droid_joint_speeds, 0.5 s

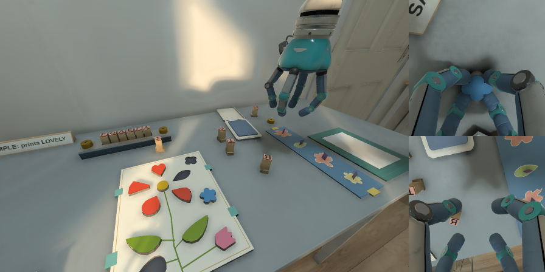R joints 68 62 -64 110 -94 89 26, 436 -253 134, 1 0 -100, -81 -59 0, 47, tips 0 -30 124, 30 0 123, 0 30 124, -30 0 123. L joints 45 70 -55 78 -98 74 -72, 473 497 14, 1 -1 -100, 4 -100 1, 23, tips 0 19 123, 18 0 124, 0 -18 124, -18 0 124. Torso joints 447. Base. Head -10 33. Camera 164 -16 259, 82 -15 -55, -18 -98 0

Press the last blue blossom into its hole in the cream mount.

[0.00, 0.00, 0.00, 0.00, 0.00, 0.00, 0.00, 0.63, 0.000, 0.000, 0.000, 0.000, 0.000, 0.000, 0.000, 0.000, 0.000, 0.000, 0.000, 0.000, 0.02, 0.03, 0.01, 0.05, 0.01, 0.03, 0.03, 0.96, 0.000, -0.017, -0.009, -0.023, 0.000, -0.012, 0.000, 0.023, -0.013, 0.024, 0.000, -0.013, 0.000, 0.000, 0.000, 0.000, 0.00, 0.00]
